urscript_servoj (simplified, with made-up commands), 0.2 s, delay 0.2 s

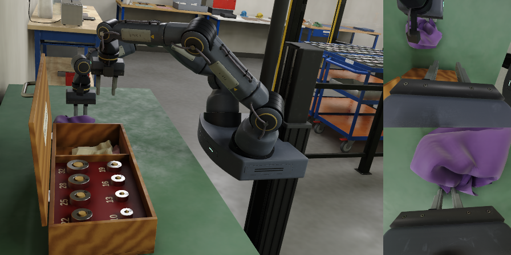R joints 3 61 4 56 -26 66 -80, 637 -224 13, 0 0 -100, 100 0 0, 21. L joints -25 56 12 53 -19 78 -53, 559 -77 182, 0 -17 -99, -100 0 0, 43. Torso joints 515. Base. Camera 713 1295 616, -32 -88 -37, -95 29 12
right: servoj([0.0559, 1.0567, 0.0695, 0.9718, -0.4490, 1.1451, -1.4001])
right: rq_move(206)
left: servoj([-0.4388, 0.9743, 0.2123, 0.9269, -0.3388, 1.3606, -0.9188])
left: rq_move(156)
set_torso([0.515])
set_base([0.000, 0.000, 0.0000])

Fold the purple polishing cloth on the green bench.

right: servoj([0.0534, 1.0560, 0.0668, 0.9731, -0.4519, 1.1446, -1.3983])
right: rq_move(233)
